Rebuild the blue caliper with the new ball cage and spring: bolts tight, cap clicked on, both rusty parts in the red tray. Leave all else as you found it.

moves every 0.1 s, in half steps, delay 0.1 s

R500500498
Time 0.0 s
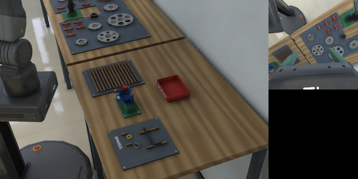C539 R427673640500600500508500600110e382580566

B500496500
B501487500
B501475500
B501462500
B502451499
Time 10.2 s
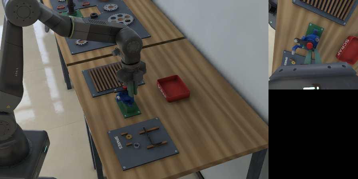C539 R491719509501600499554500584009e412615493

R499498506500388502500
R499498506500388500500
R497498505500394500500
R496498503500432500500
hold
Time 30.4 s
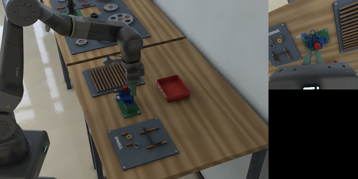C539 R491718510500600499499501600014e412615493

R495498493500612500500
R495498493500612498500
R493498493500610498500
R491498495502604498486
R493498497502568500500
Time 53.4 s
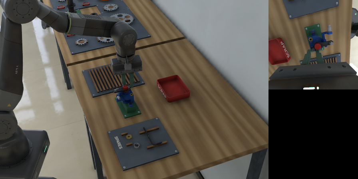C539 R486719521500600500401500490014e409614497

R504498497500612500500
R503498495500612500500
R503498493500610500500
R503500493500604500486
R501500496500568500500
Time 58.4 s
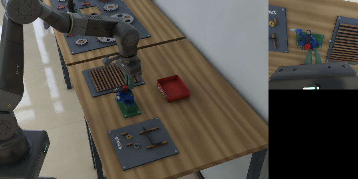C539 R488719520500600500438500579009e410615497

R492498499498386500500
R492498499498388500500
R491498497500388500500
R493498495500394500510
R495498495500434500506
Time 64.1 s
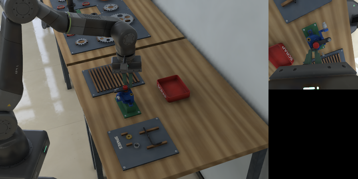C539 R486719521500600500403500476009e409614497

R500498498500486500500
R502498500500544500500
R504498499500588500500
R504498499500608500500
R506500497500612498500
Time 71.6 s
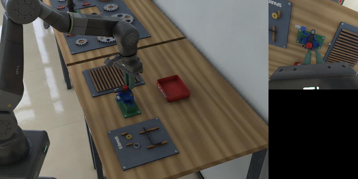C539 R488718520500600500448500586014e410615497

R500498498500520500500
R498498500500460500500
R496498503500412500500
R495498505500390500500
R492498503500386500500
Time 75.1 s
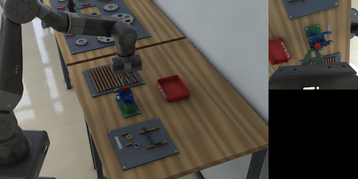C539 R486718521500600500400500490015e409614497

R505500495502610500500
R505500495502612500500
R503498493500612500500
R501498494500604500485
R499498496500566500500
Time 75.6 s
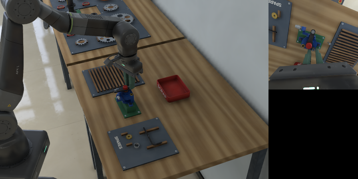C539 R488718520500600500448500585015e410615497

R500498498500520500500
R498498500500460500500
R494498503500412500500
R492498503500390500500
R492500501500388500500
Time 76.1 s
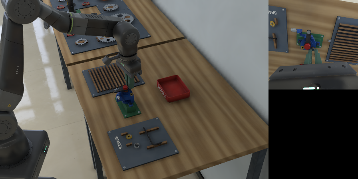C539 R488718520500600500438500579009e410615497

R492500501500388500500
R492498499500386500500
R491498497500386500500
R493498497500394500510
R495498497500436500506
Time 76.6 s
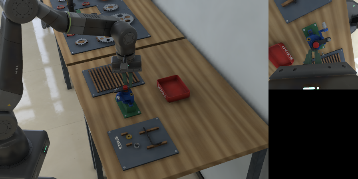C539 R486718521500600500401500486009e409614497

R500500498500486500500
R504500497500544500500
R504498499500588500500
R504498499500608500500
R504498499500610498500
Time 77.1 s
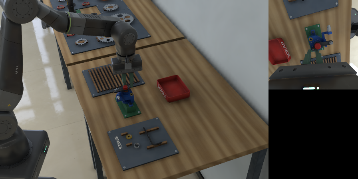C539 R486718521500600500400500490015e409614497

R506498497500610498500
R505498495500612500500
R505500493500612500500
R503500491500604500485
R499498494502566500500
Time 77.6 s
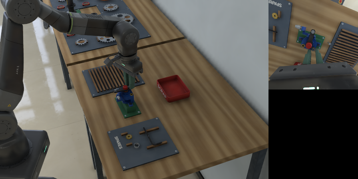C539 R488718520500600499440501580015e410615497

R498498498502520500500
R496498501500460500500
R494498503500412500500
R494498503500390500500
R492498503500388500500
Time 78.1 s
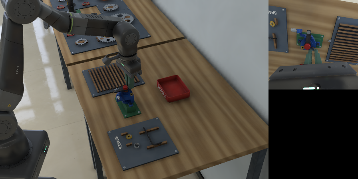C539 R488718520500600500430500572008e410614497

R492498501500388500500
R492498499500386500500
R491498497500386500500
R493498497500394500500
R495498497500434500500
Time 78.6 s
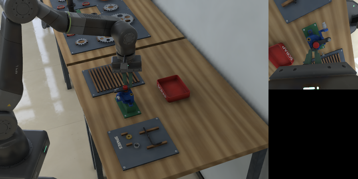C539 R486718521500600500401500486008e409614497

R498498498500476500500
R500498498
hold
R500498498500500498510
R500498498500502498506
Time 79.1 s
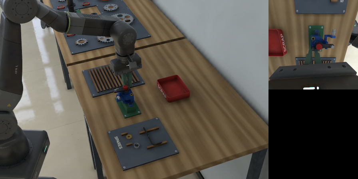C539 R485718521500600500409500458008e409614496

R502498498500512500500
R504498499500548500500
R504500499500588500500
R504500499500608498500
R506498497500610498500
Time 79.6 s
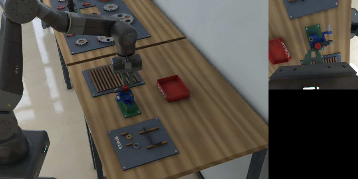C539 R486718521500600500400500490014e409614497

R506498497500610500500
R503498495502610500500
R503498493502612500500
R503498491500604500486
R501500494500568500500
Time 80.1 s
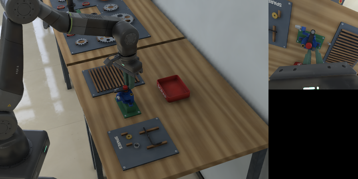C539 R488718520500600500448500586014e410615497

R498500498500520500500
R496498503500460500500
R496498503500412500500
R494498503500390500500
R492498503500386500500
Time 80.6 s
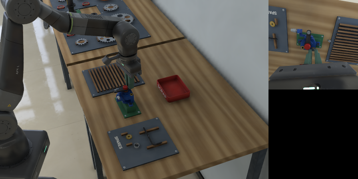C539 R488718520500600500430500572009e410614497

R492498501500386500500
R492498499500388500500
R491498497500388500500
R493498497500394500510
R495498497500434500506
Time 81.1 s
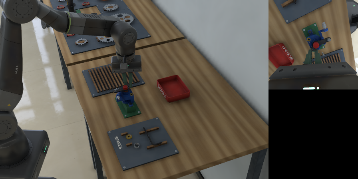C539 R486718521500600500401500486009e409614497

R500498498500486500500
R502498500500544500500
R504498499500588500500
R506498499500608500500
R506498497500612500500
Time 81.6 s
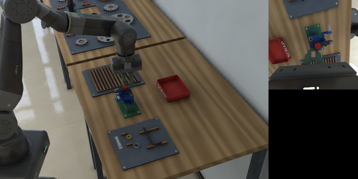C539 R486718521500600500401500490015e409614497

R505500495500612500500
R503500495500610500500
R503498495500610500500
R503498493500604498485
R501498494500568498500
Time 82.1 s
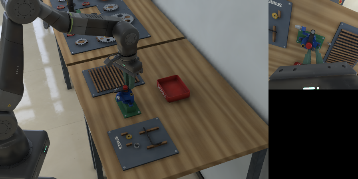C539 R488718520500600500448500585015e410615497

R497498496500520500500
R496498501500460500500
R497500505500412500500
R495500505500390500500
R492500503500388500500
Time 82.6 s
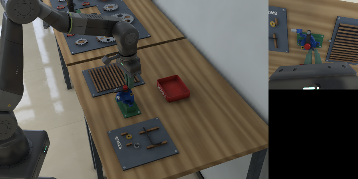C539 R488718520500600499430501572008e410614497

R492500501500386500500
R492500499500386502500
R492500499500386500500
R493500497500396500510
R495500497500436500507
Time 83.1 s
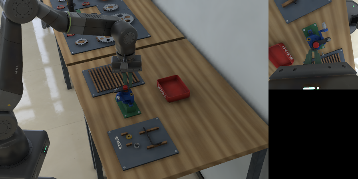C539 R486718521500600500401500486008e409614497

R500500498500486500500
R502500500500544500500
R506500499500588500500
R506500499500608500500
R506498497500610498500
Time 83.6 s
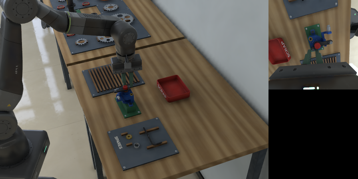C539 R486718521500600500400500490015e409614497

R506498497500610498500
R503498495502612500500
R503498493502612500500
R503498493500604500485
R501500496500568500500
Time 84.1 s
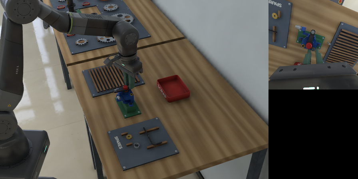C539 R488718520500600500440500580015e410614497

R500500498500520500500
R496498501500460500500
R494498503500412500500
R492498503500390500500
R492498501500386500500
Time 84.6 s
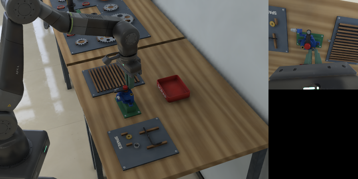C539 R488718520500600500431500572009e410614497

R492498499500386500500
R492498499500388500500
R491498497500388500500
R493498495500394500510
R495498495498434500506
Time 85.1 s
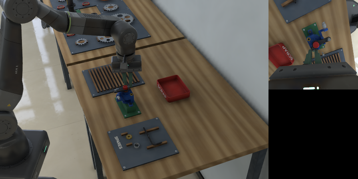C539 R486718521500600500401500486009e409614497

R499498496498486500500
R504498497500544500500
R506498499500588498500
R504498499500608498500
R504498499500610500500
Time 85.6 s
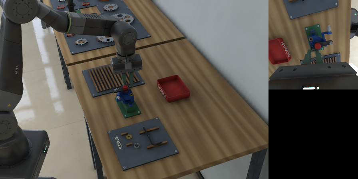C539 R486718520500600500400500490015e409614497

R506498497502610500500
R505500495500612500500
R503500493500612500500
R503498493500604498485
R501498494500568498500
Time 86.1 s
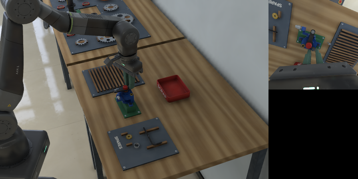C539 R488718520500600499440500580015e410615497

R497498496500520500500
R496500501500460500500
R495498505500412500500
R495498505500390500500
R492498503500386502500
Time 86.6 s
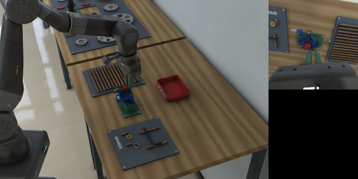C539 R488718520500600499430501572008e410614497

R492498501500386502500
R492496499500388500500
R491496497500388500500
R491496497500394500500
R495496497500432500500
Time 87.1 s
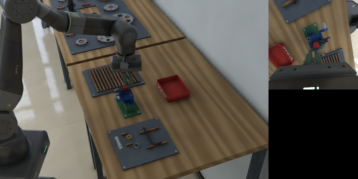C539 R486717521500600500401500486008e409614497

hold
hold
hold
R498486498
R498474498
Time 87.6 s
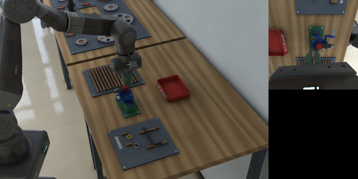C539 R486716520500600499409500458008e408614496

R498472498
R498476500
R498482500
R498488498
hold
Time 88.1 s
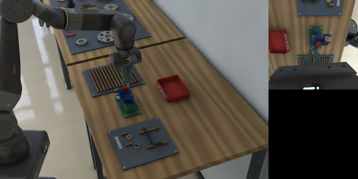C539 R486711521500600499409500458008e406613495

hold
hold
R499494504500514498500
R498490513500530498500
R496494521500554500500
R494502525500572500500
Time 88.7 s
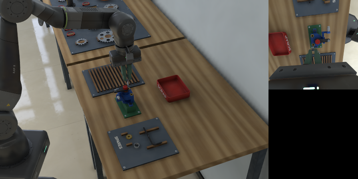C539 R485710523500600499402500479008e406613496

R495508527500584500500
R495508529502588498500
R495508529502590498500
R493508528500590500500
R492508526500590500500
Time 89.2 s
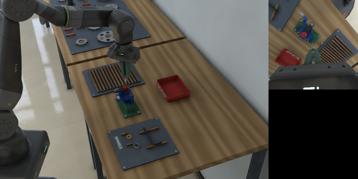C539 R485712530501600499413501549008e406613499

R492510524500588500500
R492530522502578500500
R493552517502564500500
R495566509500536500500
R498564500500514498500
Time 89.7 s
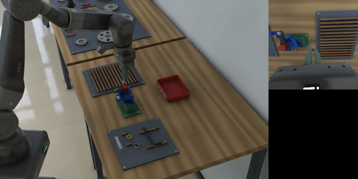C539 R483721536500600499464501593008e409616503

R500552498
R500534498
R498520498
R498510498
hold
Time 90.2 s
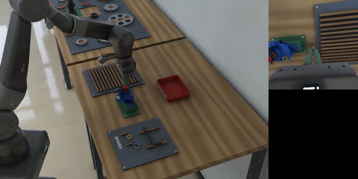C539 R483732536500600499467501594008e414619507

R498500498500500500510
R498500498500500500508
hold
hold
hold
R500498498
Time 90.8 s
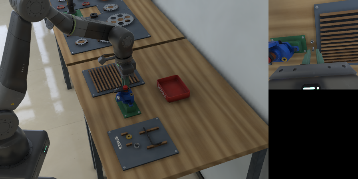C539 R483732537500600499467501594018e414619507

hold
hold
hold
hold
hold
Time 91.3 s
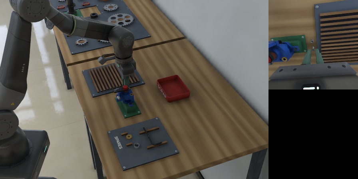C539 R483732536500600499467501594016e414619507

hold
R498474498500500500520
R497446496
R496418487
R493406473500500500540
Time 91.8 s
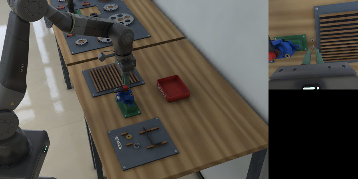C539 R483727536500600499467501594016e412617505

R498418454500500500540
R505444436500500500525
R515472420
R517496414502500502500
R515526434
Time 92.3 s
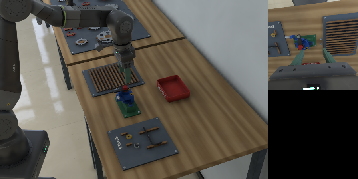C539 R484709523501600499466501594067e404612495

R508548464
R502550487
R497538496
R498522498
R498512498
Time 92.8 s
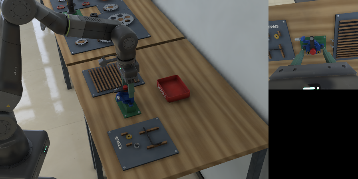C539 R486720514500600500466500594067e410614494

hold
hold
R498498500500500498460
R498498500500500498460
R498498498500500500460
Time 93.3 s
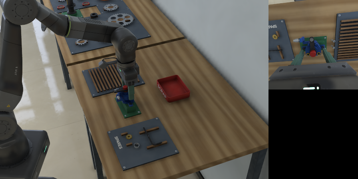C539 R486721514500600500466501594067e409614494

R500498498
R500498498500500500460
R498498500500500500490
R498498498500500500490
R498498498500500500490
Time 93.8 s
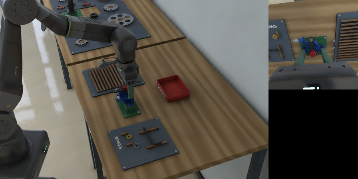C539 R486721514500600499466500594053e410614494

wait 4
R498490500
R498480498
R498472498
R498470502
R499470516
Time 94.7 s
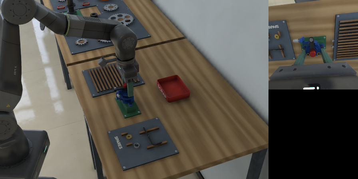C539 R486718514500600500466501594053e408613494

R500474536
R503488564
R506506590
R512526602
R516538601
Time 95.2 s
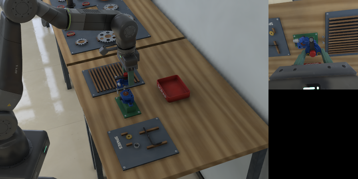C539 R487714527500600499466501594053e409615499

R519544598
R519546596
R517548588
R513546575
R508540543
